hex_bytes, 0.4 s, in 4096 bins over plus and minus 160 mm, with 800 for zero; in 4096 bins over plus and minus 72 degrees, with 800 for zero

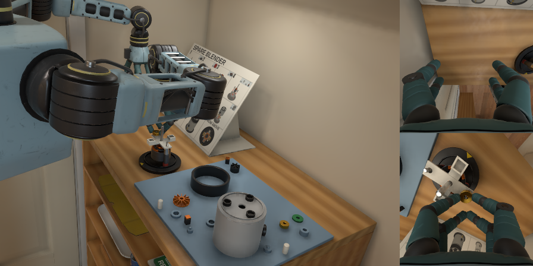R -73 482 994, 0 100 0, -93 0 37, 17, tips 18 -17 130, 19 16 130, -19 6 128, -19 -5 128. L -171 417 1192, 0 100 -1, 52 -1 -85, 91, tips 18 53 131, 19 -54 131, -19 -53 131, -19 53 131. Base. Camera 577, 5 44 90, 99 -10 0

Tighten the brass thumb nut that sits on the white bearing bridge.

7FD7FC802801801822FB68008008008008008008008008008008008008008008008008008002FA800800800800800800800800800800800800800800800
